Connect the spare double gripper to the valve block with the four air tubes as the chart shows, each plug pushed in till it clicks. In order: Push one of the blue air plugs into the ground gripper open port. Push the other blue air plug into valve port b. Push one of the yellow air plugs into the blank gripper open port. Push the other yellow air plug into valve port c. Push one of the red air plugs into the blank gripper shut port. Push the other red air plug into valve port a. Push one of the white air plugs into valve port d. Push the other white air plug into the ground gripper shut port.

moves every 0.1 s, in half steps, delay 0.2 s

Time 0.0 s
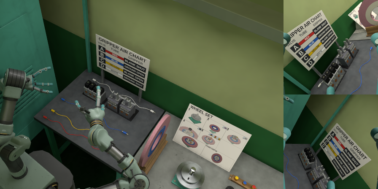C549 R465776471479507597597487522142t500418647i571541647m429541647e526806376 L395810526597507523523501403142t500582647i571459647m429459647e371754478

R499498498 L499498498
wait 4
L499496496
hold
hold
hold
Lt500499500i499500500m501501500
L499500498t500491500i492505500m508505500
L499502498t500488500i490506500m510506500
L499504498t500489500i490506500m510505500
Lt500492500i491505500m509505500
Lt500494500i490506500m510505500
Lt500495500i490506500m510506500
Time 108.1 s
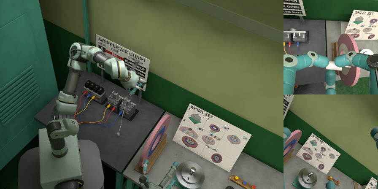C549 R549760371545507589589487457142t500418647i571541647m429541647e499799270 L522767489544583535590457490014t500516632i511494633m485491632e446737515

L506498493500504500500 B500499506
L507498491 B499499507
L508498488500504500500 B499499509
L511498490500504500500 B499499510
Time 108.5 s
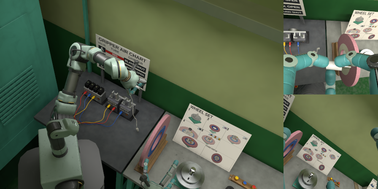C549 R550760373543507590590487458142t500418647i571541647m429541647e501799271 L522767489544583535590457490014t500516632i511494633m485491632e445737515

L512496487499506498500 B500499511
L517498487499506498500 B499498512
L520498486499508498500 B499498514
L521498482500508500500 B499498515
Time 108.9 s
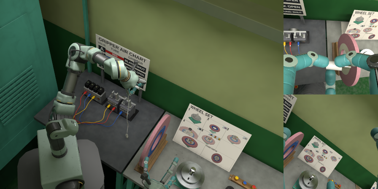C549 R550760376540507591591487461142t500418647i571541647m429541647e505799272 L521767489544583535589456490014t500516632i511494633m485491632e444737514

L520496480500508500500 B500498516
L522498479500508500500 B499498517
L526498478500508500500 B499498518
L526498478500510500500 B499498519
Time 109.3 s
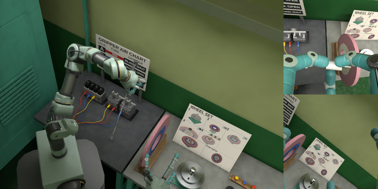C549 R551760381536507593593487465142t500418647i571541647m429541647e510799275 L521766489544583535590456490014t500516632i511494633m485491632e443737512

L526496478500510500500 B499498520
L530498476500512500500 B499498521
L531498474499512498500t500499500i494499497 B499497521
L533498473499512498500 B499497522
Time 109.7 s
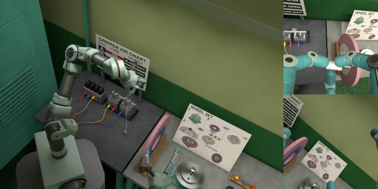C549 R552760386531507595595487470142t500418647i571541647m429541647e517799279 L521767490544583535590457490014t500516632i511494633m485491632e441738510

L534498470500512500500 B499497523
L534496470502512499500 B499497524
L534498470500512500500 B498497524
L535498468499512498500 B498497525
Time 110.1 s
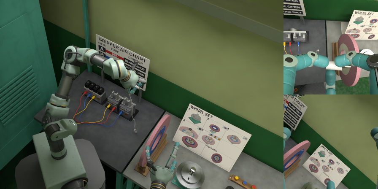C549 R553760393525507597596487476142t500418647i571541647m429541647e524799283 L521766490544583535590457490014t500516632i511494633m485491632e440738508

L535496468499512498500 B499497525
L535498468499512498500 B499497526
L539498468500514500500 B499497526
L539500466500514500500 B498497526
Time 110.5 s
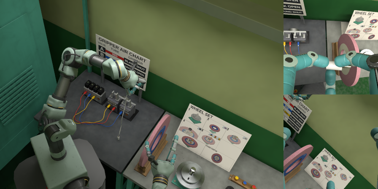C549 R552760400518507598598487483142t500418647i571541647m429541647e532799289 L521766490544583535589456491014t500516632i511494633m485491632e438739505

L537498467500514500500 B499497526
L538496465501514497500 B499497527
L537496467499514498500 B499497527
L539498466500514500500 B498497527
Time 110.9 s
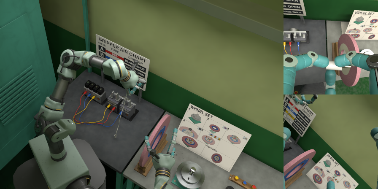C549 R552760408510507599599487491142t500418647i571541647m429541647e540799296 L521766490544583535589456490014t500516632i511494633m485491632e436739502

L539498466500514500500 B498497527
L538498465500514500500e542502480 B498497527
L538496465499514498500 B499497526
L537496467499512498500 B499496526
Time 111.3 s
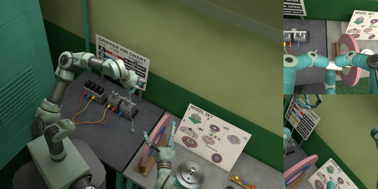C549 R550760416503507600599487498142t500418647i571541647m429541647e547799303 L521767490544583535590457490014t500516632i511494633m485491632e434740498

L537498467500512500500 B499496526
L538500469500512500500 B498497526
L536498465502514499500 B499497525
L533496469501514497500 B499497524
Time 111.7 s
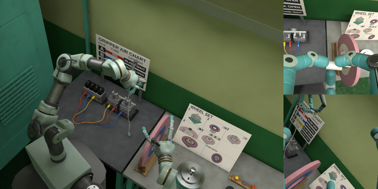C549 R549760423495507600599487505142t500418647i571541647m429541647e554799310 L521767490544583535590457491014t500516632i511494633m485491632e433740494

L533496469500512500500 B499497524
L536498470500512500500 B498498523
L534498470500512500500 B499497523
L529498470499512498500 B499497522
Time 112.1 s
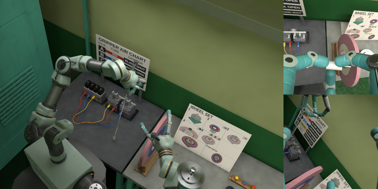C549 R547760430489507599598487512142t500418647i571541647m429541647e559799318 L521767490544583535590457490014t500516632i511494633m485491632e432741491

L530498472500510500500 B499497521
L529498474500510500500 B499498520
L527496475500510500500 B499498520
L525496476499510498500 B499498519
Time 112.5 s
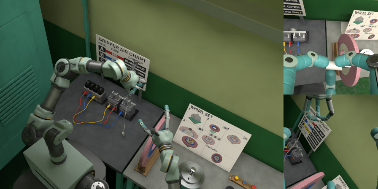C549 R545760436483507598597487518142t500418647i571541647m429541647e564799324 L522767489544583535590457490014t500516632i511494633m485491632e432742488

L523498476499510498500 B499498517
L523498476 B499498516
L522498479502508499500 B499498515
L520496480500508500500 B499498515
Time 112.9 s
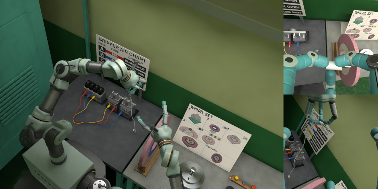C549 R542760441478507597596487523142t500418647i571541647m429541647e567799330 L521767489544583534589456490014t500516632i511494633m485491632e431743486

L516496481500508500500 B499499513
L513496484500506500500 B499499512
L512498485 B500499511
L510498488502504499500 B500499510
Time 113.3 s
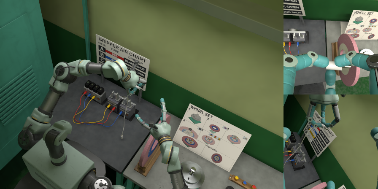C549 R541760444474507596595487527142t500418647i571541647m429541647e570799335 L522767489544583534589456490014t500516632i511494633m485491632e431744484

L510498488500504500500 B500499508
L509498490500504500500 B499499506
L505496490500504500500 B499499505
L504496492 B500499504
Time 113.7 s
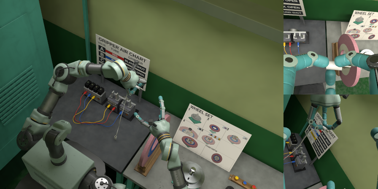C549 R539760447472507596595487529142t500418647i571541647m429541647e571799338 L522767490544583535589457490014t500516632i511494633m485491632e431744482

L500496494 B500499503
hold
hold
hold
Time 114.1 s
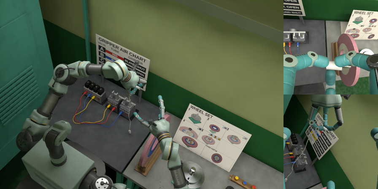C549 R539760447471507595595487530142t500418647i571541647m429541647e572799339 L522767489544583535590457490014t500516632i511494633m485491632e432744481

hold
hold
hold
hold
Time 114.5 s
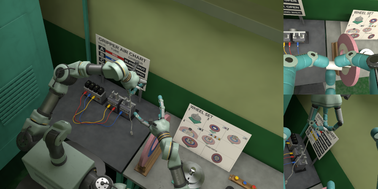C549 R539760447471507595595487530142t500418647i571541647m429541647e572799339 L522767489544583535589457490014t500516632i511494633m485491632e432744481

hold
hold
L488508502500496500500
L478520508498488501500
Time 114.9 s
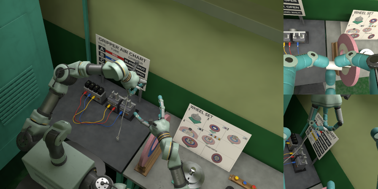C549 R539760447471507595595487530142t500418647i571541647m429541647e572799339 L522767489544583535589457490014t500516632i511494633m485491632e432744481

L456542520496476500500
L437562532493466498500
L418584543491454499500
L407600549489446500500t500498498i494500496m510505492
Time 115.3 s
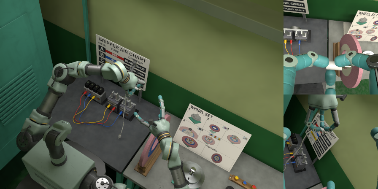C549 R539760447471507595595487530142t500418647i571541647m429541647e572799339 L517772492541583538590456500014t500516632i511494633m485491632e427745484

L401608554487442500500t500497498i493500496m511506492
L398610553487440500500i492500495m512506492
L398610553487440500500
L398610553487440500500
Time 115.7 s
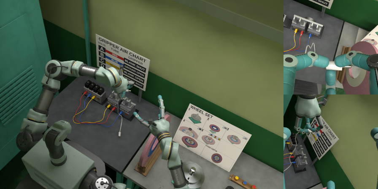C549 R539760447471507595595487530142t500418647i571541647m429541647e572799339 L502789500529586543585457529014t500516632i511494632m485491632e417747491

L399610555487440500500e452522531
L397612555487440500500e454526530
L397612555487440500500t500498499i494499497m511505493
L397612555487440500500t500497498i493500496m512505492
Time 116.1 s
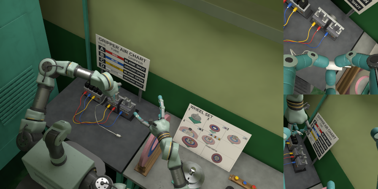C549 R539760447471507595595487530142t500418647i571541647m429541647e572799339 L486808509514589544570460559014t500516632i511494632m485491632e408750496

L399610555487440500500t500498499i494499497m511505493
L399610557487440500500i495499497m509504494
L399610557487440500500
L398610557487440500500
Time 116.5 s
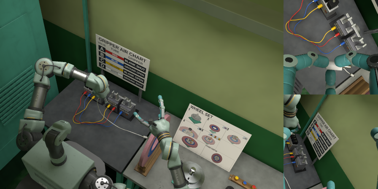C549 R539760447471507595595487530142t500418647i571541647m429541647e572799339 L469826518500592540546465581014t500516632i511494632m485491632e401757501

L398612557489440500500
L397612555489440500500
L397612555489442500500
L398610557489442500500e451582529
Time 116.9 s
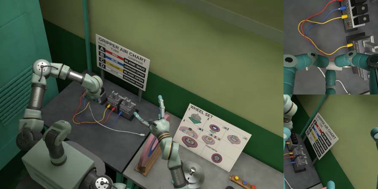C549 R539760447471507595595487530142t500418647i571541647m429541647e572799339 L453845527487594531516471594014t500516632i511494632m485491632e393766507

L398610557489440500500e448594528
L398610557489440500500e451592523
L398612557487440500500e453594517
L398612557489440500500e458598513
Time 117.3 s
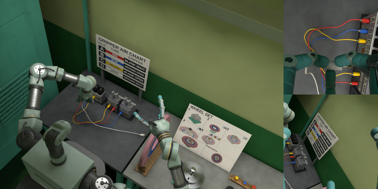C549 R539760447471507595595487530142t500418647i571541647m429541647e572799338 L436863536479596519484477596014t500516632i511494632m485491632e384780511

L396612558489440500500
L395612556489442500500
L401612554489446500500
L409612549491452499500i494499497m511505493
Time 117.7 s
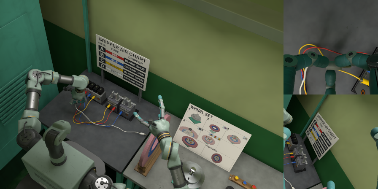C549 R539760447471507595595487530142t500418647i571541647m429541647e572799339 L420882545475597505453483587014t500516632i511494632m485491632e378795513

L429606539496464500500t500497498i493500496m512506492
L448596528497478499500t500496498i492500496
L468572516500490500500
L482550509t500497498i494500497m509504494
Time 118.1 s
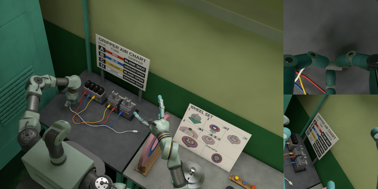C549 R539760447471507595595487530142t500418647i571541647m429541647e572799339 L407900552475597494434487574014t500516632i511494632m485491632e377808513

L491526503t500499499i498500499m503502498
Lt500501500i501500500m499500500
Lt500503500i502499500m498499500
Lt500504500i503498500m497498501
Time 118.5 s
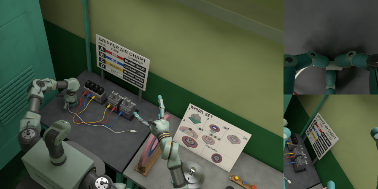C549 R539759447471507595595487530142t500418647i571541647m429541647e572799339 L405906553475597494433487573014t500516632i511494632m485491631e378812513

Lt500505500i504497500m496497501
L499498498t500504500i506496500
Lm497499501
Lm497499501
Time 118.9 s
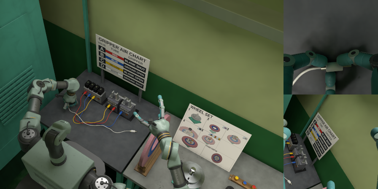C549 R539760448471507595595487530142t500418647i571541647m429541647e572799339 L405906554475597494433487573023t500521632i515492632m482489632e378813513

Lm497499501
Lm497499501
L499496498
L499490498
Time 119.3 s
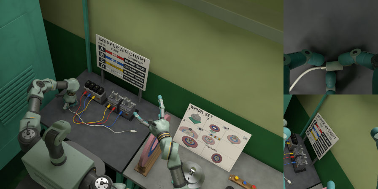C549 R539760447471507595595487530142t500418647i571541647m429541647e572799339 L405906553475597494433487573028t500522632i518490632m480489632e378813513

L499480498
L497470499
L497474499m502501500
L499482498
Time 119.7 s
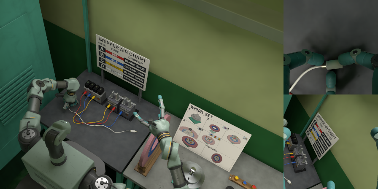C549 R539760447471507595595487530142t500418647i571541647m429541647e572799339 L405904553475597494433487573029t500522632i518490632m479488633e377811513

hold
hold
hold
hold
L499496496504504500500
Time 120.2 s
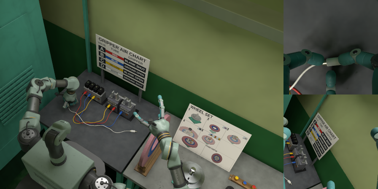C549 R539760447471507595595487530142t500418647i571541647m429541647e572799339 L405902553475597494433487573028t500522632i518490632m481489633e377810513

L499494492511510500500e491484499
L501490485522522502500
L502486478531532503500e461476493
L505484473540540504500e446492488
L507484472544546505500
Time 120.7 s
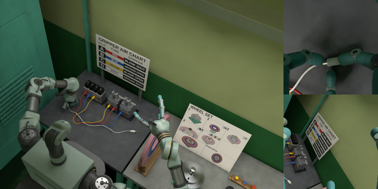C549 R539760447471507595595487530142t500418647i571541647m429541647e572799338 L405902553474596503439481577028t500522632i518490632m481489633e373807512

L509484473548548503500
L507484474548548503500
L507484474546544502500
L505486475541540502500e458528484
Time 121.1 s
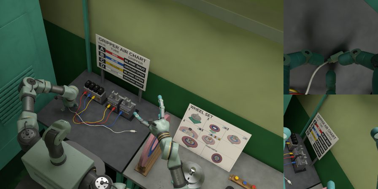C549 R539760447471507595595487530142t500418647i571541647m429541647e572799338 L406899549475591532460460582028t500522632i518490632m481489633e364807510

L506488481533532503500e467530487
L503492486522524502500
L502492493513514501500
hold
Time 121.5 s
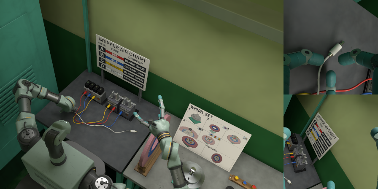C549 R539760447471507595595487530142t500418647i571541647m429541647e572799339 L408897546484581556478442578028t500522632i518490632m481489633e358811507

hold
hold
hold
L496506506500496500500
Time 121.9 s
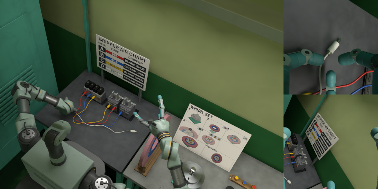C549 R539760447471507595595487530142t500418647i571541647m429541647e572799339 L408897546486579560482439577028t500522632i518490632m481489633e358811507

L495518515500492500500
L493532528500486500500
L494540534500482500500
L493536533500484500500
L496528523502488499500t500496501i497502501m504502500
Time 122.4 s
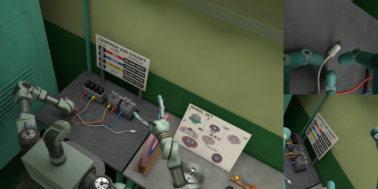C549 R539760447471507595595487530142t500418647i571541647m429541647e572799339 L407901550482579559477439576028t500522632i518490632m481489633e361813508

L496516512i496502501m505502500
L498510505t500496500i496502500m505503500
L498506501500498500500t500496500i495502500m505503500
Lt500496500i495502500m505503500
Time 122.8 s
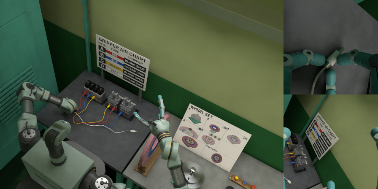C549 R539760447471507595595487530142t500418647i571541647m429541647e572799339 L406905553479579558473438574020t500518633i515492633m485491633e364816509

Lt500496500i495502500m505502500
Lt500496500i495502500m505502500
Lt500500499i499500499m501500499
Lt500498498i496502497m503502497
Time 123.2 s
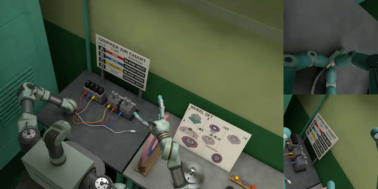C549 R539760447471507595595487530142t500418647i571541647m429541647e572799339 L407905553479579558473438574011t500515633i512494633m489494633e364816509

Lt500497497i495503495m505503495
hold
Lt500497499i494502496
Li493502496m507503496
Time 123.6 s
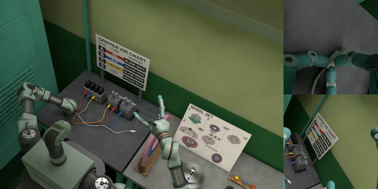C549 R539760447471507595595487530142t500418647i571541647m429541647e572799339 L407906553479579558473438574010t500514631i512495633m489495632e364816509

L496492500t500497499i492503495m507503495
L496478500
L504452499502506499500t500496499i491503494m508503494
L521422494504514499500t500498500
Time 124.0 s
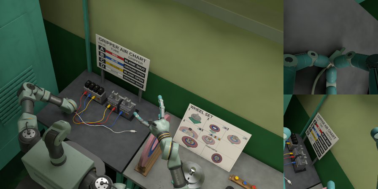C549 R539760447471507595595487530142t500418647i571541647m429541647e572799339 L406905553479579558473438574008t500513631i511495632m489495632e364816509

L543416488506528500500m509502494
L565432485511542500500
L583458482513554500500
L593476480515560499500
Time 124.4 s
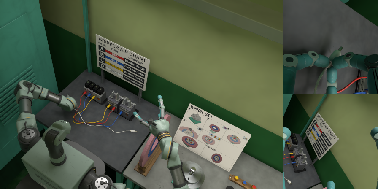C549 R539759447471507595595487530142t500418647i571541647m429541647e572799339 L412894552486577562482436575008t500512631i511495632m489495632e361811508

L596486482515562499500i491502494e515504505
L595490480516564498500e515504505
L593490480516564496500m510501494e517504505
L593492480516564496500e519502506
